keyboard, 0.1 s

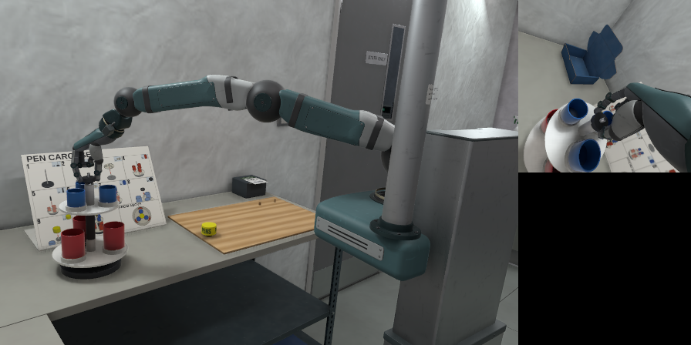R -437 304 1075, 0 100 0, -97 0 23, 6, tips 2 32 124, 30 62 125, 6 44 70. Camera 564, 2 24 97, 100 -7 0

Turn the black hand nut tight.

> z2 thumb -3 -4 0 index 3 4 1
